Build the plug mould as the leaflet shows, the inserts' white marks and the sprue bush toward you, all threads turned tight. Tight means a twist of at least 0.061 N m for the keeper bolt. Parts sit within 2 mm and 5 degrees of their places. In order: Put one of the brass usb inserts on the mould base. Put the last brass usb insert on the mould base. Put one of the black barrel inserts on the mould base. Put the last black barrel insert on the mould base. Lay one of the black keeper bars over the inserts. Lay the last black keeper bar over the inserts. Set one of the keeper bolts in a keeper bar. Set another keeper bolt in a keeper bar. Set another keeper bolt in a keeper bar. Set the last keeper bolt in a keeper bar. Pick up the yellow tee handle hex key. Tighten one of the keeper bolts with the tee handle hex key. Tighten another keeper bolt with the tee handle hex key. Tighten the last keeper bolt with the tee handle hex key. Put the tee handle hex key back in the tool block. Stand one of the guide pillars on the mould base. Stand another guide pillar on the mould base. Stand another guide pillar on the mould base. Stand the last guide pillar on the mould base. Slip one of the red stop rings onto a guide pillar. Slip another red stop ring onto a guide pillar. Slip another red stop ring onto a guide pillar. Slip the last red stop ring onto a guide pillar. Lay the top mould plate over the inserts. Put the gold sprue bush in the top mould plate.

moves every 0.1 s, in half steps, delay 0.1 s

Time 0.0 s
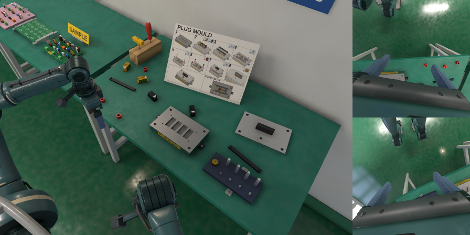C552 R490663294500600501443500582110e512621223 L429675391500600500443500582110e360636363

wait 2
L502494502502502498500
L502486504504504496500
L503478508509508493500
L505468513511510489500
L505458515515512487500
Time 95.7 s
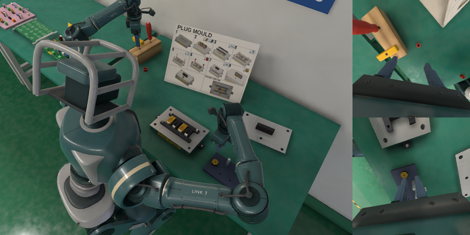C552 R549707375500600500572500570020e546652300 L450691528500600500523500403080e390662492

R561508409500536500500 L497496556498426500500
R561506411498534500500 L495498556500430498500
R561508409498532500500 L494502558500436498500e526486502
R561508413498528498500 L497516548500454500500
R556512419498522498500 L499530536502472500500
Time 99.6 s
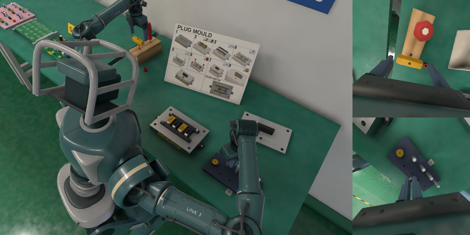C552 R549704364501600499593499536007e543652292 L449698546500600500579500438092e398661494

R409512592
R407512594
R411510592e511466614
R418514585e501470611
R433526568e499486592
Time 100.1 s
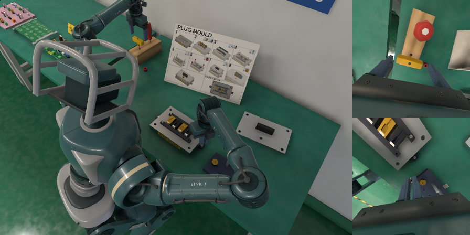C552 R524707388501600498593500536007e547642321 L449698546500600500579500438092e398661494

R453538548e499500570
R477542526
R493536509
R498522502
R500506500500500500500
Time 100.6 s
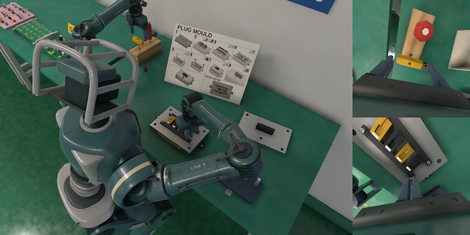C552 R515716397500600499593500536007e547644332 L449698545500600500579500438092e398661494

R500500500
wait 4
R502502500
R502506502
R502510502
R500510500
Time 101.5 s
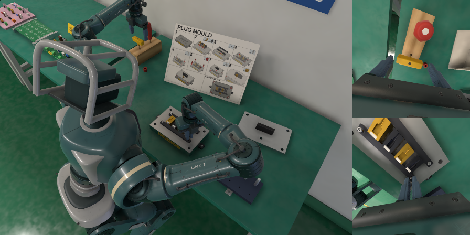C552 R515717397500600499593500536007e547644332 L449698545500600500579500438092e398661494

R500510498
R500510500
R500508500
R500508500
R500510500
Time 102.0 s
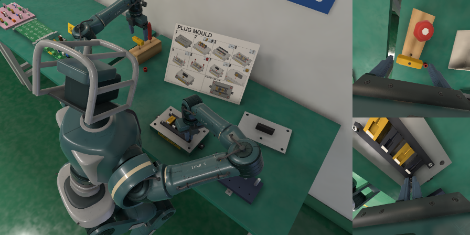C552 R515720397500600499593500536007e548646333 L449698546500600500579500438092e398661494

R500510500
R500508500
R500500500
hold
hold
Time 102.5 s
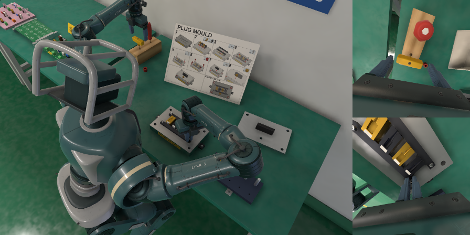C552 R515721397500600499593500536007e548646333 L449698546500600500579500438092e398661494

hold
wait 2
R500500500500500500510
R500500500500500500509
hold
hold
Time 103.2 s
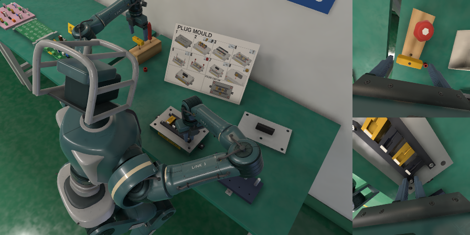C552 R515721397500600499593500536016e548646333 L449698546500600500579500438092e398661494

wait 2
R502478500 L492510495496508498500
R504452498 L487522491494514497500
R509424491 L489534493496510498500
R520406478 L496542498
R538408457 L500540498
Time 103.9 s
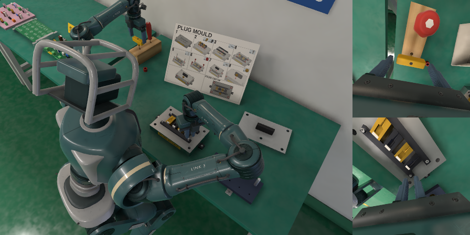C552 R517708395500600499593500536016e546641326 L447704544501600497574497433092e394664494

R556422437e488490410 L500534498500500500460
R570448420e490510399 L500518498500500500460
R577472411e490528397 L500506500500500500460
R579488407e487538400 L502500500500500500460
R581492407500500500500e483546406 L500500500500500500490
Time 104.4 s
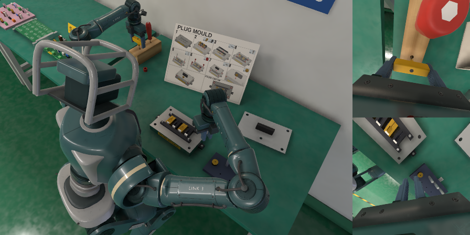C552 R534692376500600500593500536016e543645299 L447709544501600497574497433076e394666494

R581494409e478544418 L500500500500500500490
R581496407e475542427 L500500500500500500490
R579496407e476542439
R579494409498500500500e477536450
R570496420e480528462
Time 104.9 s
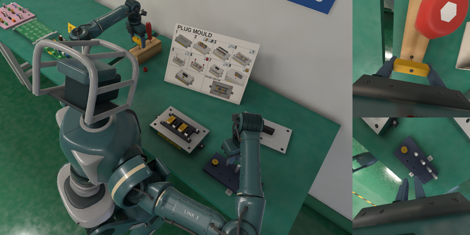C552 R556690351500600501593500536016e537657279 L447709544501600497574497433075e394666494

R556498437e484518474
R540498456
R527498470
R513500485
R504500496
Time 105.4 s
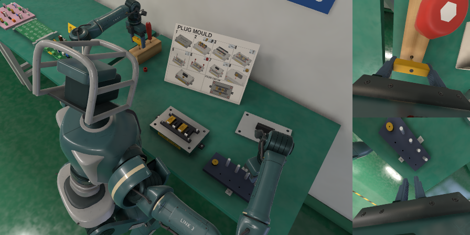C552 R568689337499600500593500536016e534660275 L447709544501600497574497433075e394666494

hold
hold
L500478500
L500452500
L500420500
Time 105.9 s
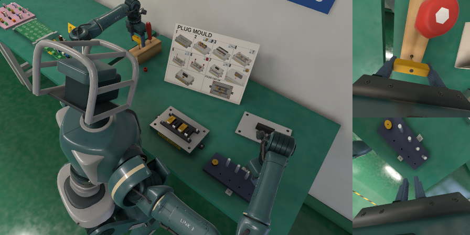C552 R568689337500600500593500536016e534660275 L447705544501600497574497433075e394664494

L503404492
L522428458500494500500
L542464420500486500500
L552490400500482502500e488496497
L556502395498480500500e492496497
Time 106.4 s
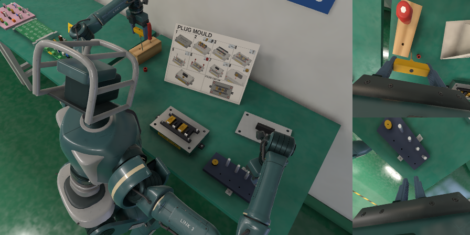C552 R568689337500600500593500536016e534660275 L455689529501600498580498440075e395660493

L558506395498478500500
L556506395498476500500
L556506393498474500500
L556506393498472500500
L556508395498470500500e540480500
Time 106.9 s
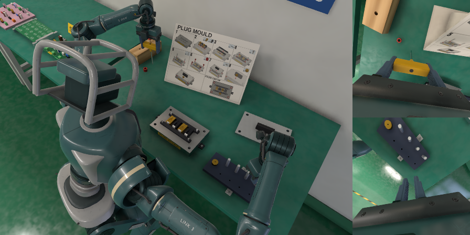C552 R568689337500600500593500536016e534660275 L471690501501600499592499460075e400658494

L556508395498470500500
L556506395498470500500
L556506395498468500500
L556506395498468502500
L556506395498470502500e576470483
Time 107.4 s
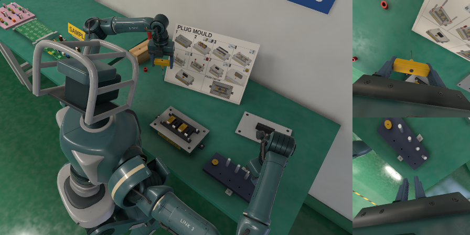C552 R568689337500600500593500536016e534660275 L487691473500600500599500489075e417652492

L556506397498470500500e577468477
L554504397498470500500
L554504397498470500500
L556504397498472502500
L556504399498474502500
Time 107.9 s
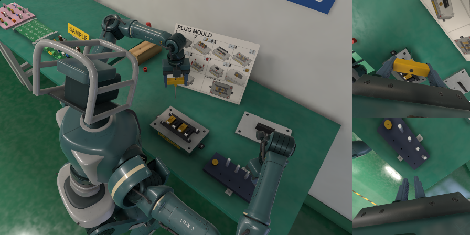C552 R568689337500600500593500536016e534660275 L504693445499600500599501517075e441644483

L556504397498474500500
L556504397498476500500
L554504399498480500500
L547504412498484500500
L539504429500488500500
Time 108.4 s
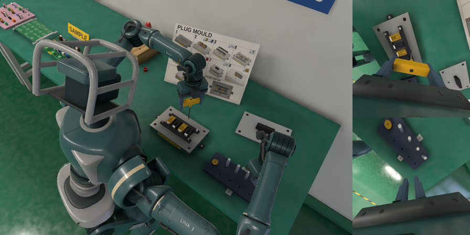C552 R568690337500600500593500536016e534660275 L519694417498600499593502537075e462640465

L527502450500492500500
L517500467
L509500485
L502500496
hold
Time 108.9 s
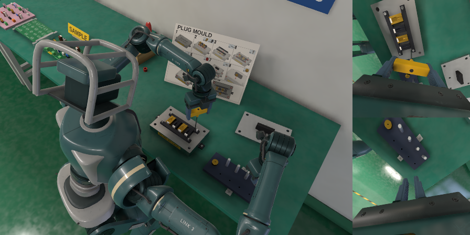C552 R568689337500600500593500536016e534660275 L523694410498600499591502541075e468640458

hold
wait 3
L506504501500498498500
L510508501
L510510501
L510508501
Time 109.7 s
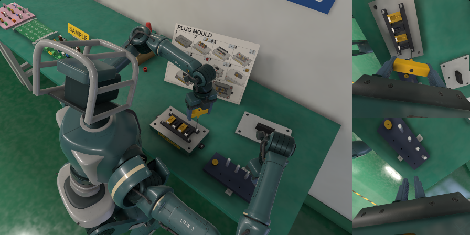C552 R568689337500600500593500536016e534660275 L525696410499600499591501541075e468641458

hold
L502502502
hold
L500500500
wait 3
L500502500
L500506500502500498500
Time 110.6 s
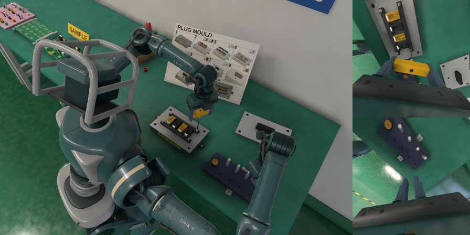C552 R568689337500600500593500536016e534660275 L526696410499600499591501541075e469641458

L500510500
L498512500500500500500
L500510500
L500512500
hold
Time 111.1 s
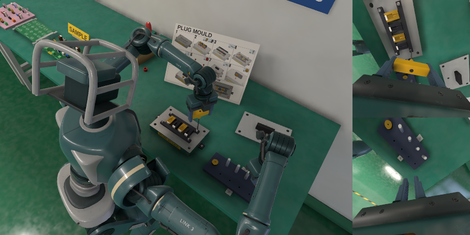C552 R568689337500600500593500536016e534660275 L526697410500600500591500541075e469641458

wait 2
L498504500
L496498500
L496502500
L498506500
L500508500
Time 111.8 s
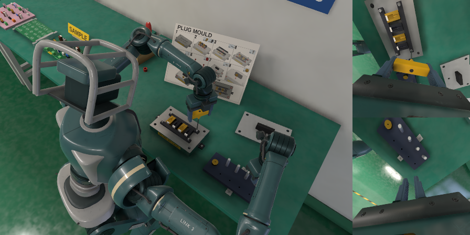C552 R568689337500600500593500536016e534660275 L525698410500600500591500541075e469642458

L500508500500508500500
L498504498500546500500
L498504498500584500500
L498504500500602502500
L498504500500606500500
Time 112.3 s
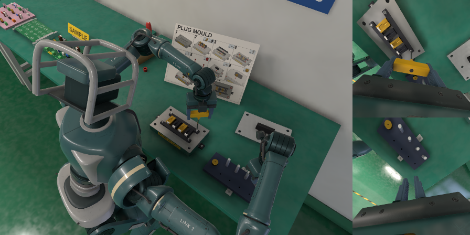C552 R568689337500600500593500536016e534660275 L525698410499600501599501490075e470645459

L496504500500608500500
L498502500500608500500
L498502502500606500500
L498502502498606500500
L498502502500606500500
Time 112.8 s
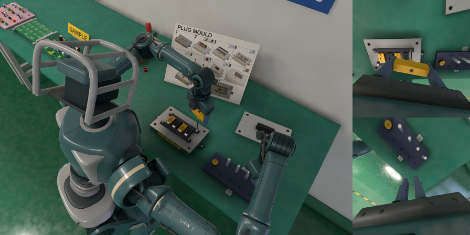C552 R568689337500600500593500536016e534660275 L524698410499600500544500410075e470650461

L500502502500604500500
L500502502500606500500
L500502502500608500500
L502502502500604500500
L502500502500604500500
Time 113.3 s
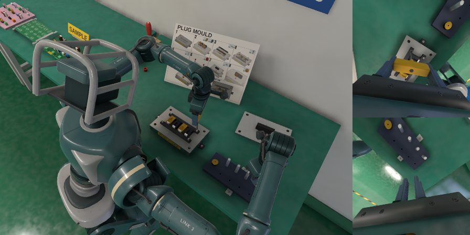C552 R568689337500600500593500536016e534660275 L524699411499600500448500415075e472655462

L502500502500606500500
L502500500500606500500
L502500500500604500500
L504500500500604500500
L504500500500604500500
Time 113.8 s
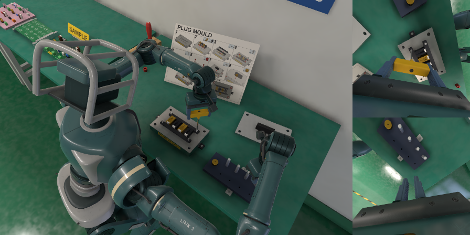C552 R568689337500600500593500536016e534660275 L525699411498600501400498499075e473658462

L502500498500604500500e498494500
L502500498500606498500e496482500
L502500498500606500500
L502500498500604500500
L502500498500604500500
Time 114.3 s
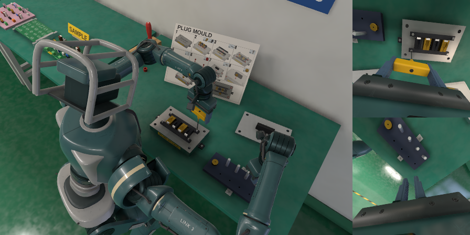C552 R568689337500600500593500536016e534660275 L525699411499600501446499584075e473658461

L502500496500604498500
L500500496500604498500
L500500496500606500500
L500498496500598500500
L500492498500560500500
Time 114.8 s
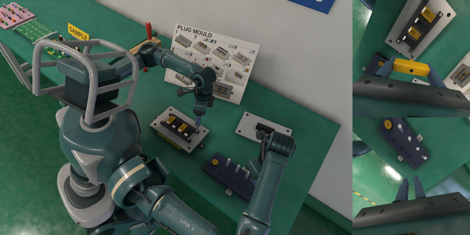C552 R568689337500600500593500536016e534660275 L526699410499600501540500591075e474660460

L500484498500520500500
L500488500
hold
hold
L500500500500456500500e490470503
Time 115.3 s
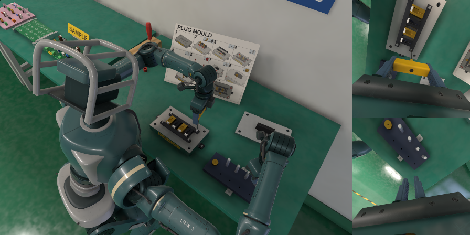C552 R568689337500600500593500536016e534660275 L526697410499600500548500588075e474660460

L500500502500410500500
L500498504500396500500
L500500504498396500500
L500500504498396500500e492482503
L498500502498396500500
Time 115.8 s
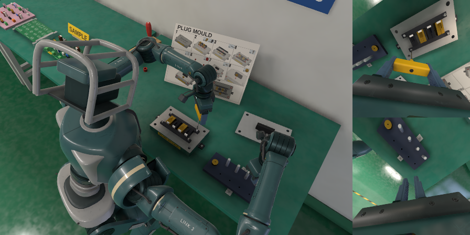C552 R568690337500600500593500536016e534660275 L526697411499600501458499591075e472653461

L498500502500396502500
L498500502500396502500
L498500502500396500500
L498500502500396500500
L498500500498394500500
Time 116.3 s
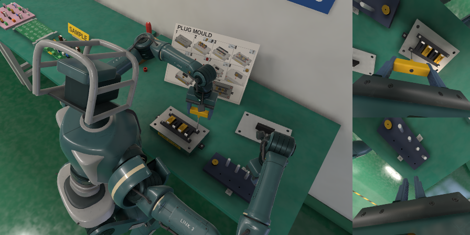C552 R568689337500600500593500536016e534660275 L525697412498600501401498514075e470649460

L496500498498396500500e492478497
L496500500500396500500
L496500498500394500500
L498500498500396500500
L498500498500396502500
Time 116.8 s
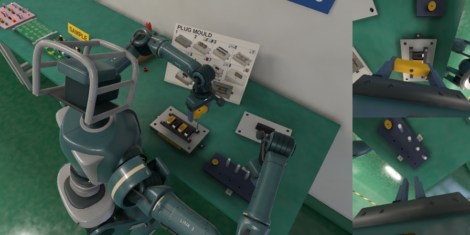C552 R568689337500600500593500536016e534660275 L524697411499600500435500424075e468643460

L500500496498396502500
L500500498500396500500e493474489
L500500498500394500500
L500500496500396500500
L500502498500396500500
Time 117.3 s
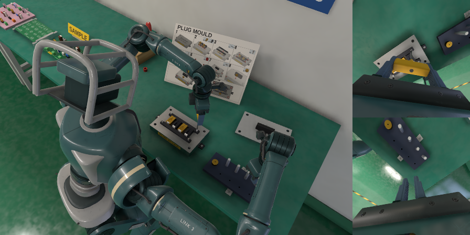C552 R568689337500600500593500536016e534660275 L524697410499600500530500405075e467637457

L502500498500396500500
L502500498500394500500
L502500498500396500500e492470477
L502500498500396500500
L504500500500394500500
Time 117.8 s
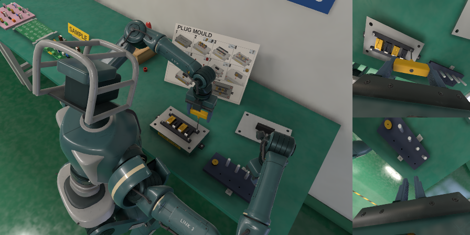C552 R568690337500600500593500536016e534660275 L525697410499600500596501474075e465630452

R500500500 L504500502500394502500
L502500502500402502500
L502500500500440500500
hold
L500500500500498500500
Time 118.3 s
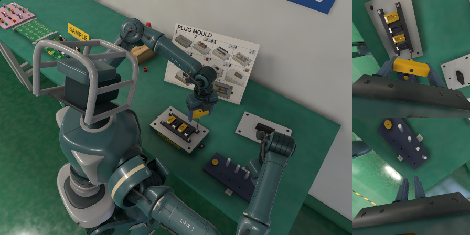C552 R568690337500600500593500536016e534660275 L526697410499600500592501540075e463626447

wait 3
L500502500
L500506500
L500510500
L500512500
L500508500
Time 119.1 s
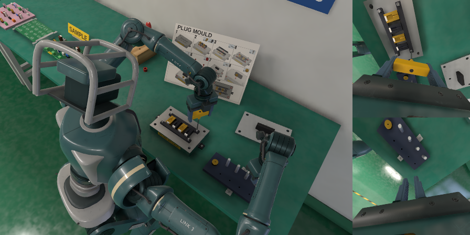C552 R568690337500600500593500536016e534660275 L526698410499600500592501540075e464626448

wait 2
L500502500
L500498498
L500500498
L500506498
L500508500
L500510500498506500500
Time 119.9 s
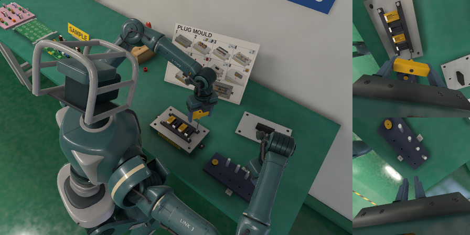C552 R568689337500600500593500536016e534660275 L526698410499600500592501540075e464626447

L500510500498542500500
L498508498500582500500
L498508498500600500500
L498508500498602500500
L498508500498602500500
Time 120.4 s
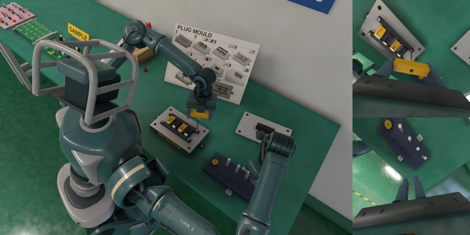C552 R568690337500600500593500536016e534660275 L525698410499600501596501471075e465631452

L498508500498602500500
L500506500498602500500e506524519
L500506502498604500500
L500506502498604500500
L500506502498602500500
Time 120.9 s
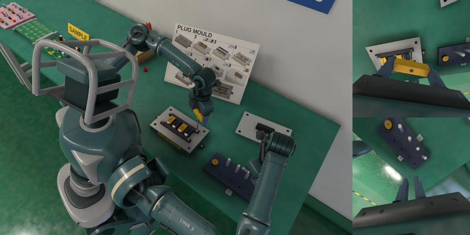C552 R568689337500600500593500536016e534660275 L524698410498600501530501404075e467638456

L502506502498602500500
L502506502498604500500
L502504502498604500500
L502504502498604498500e503520510
L502504502496602498500
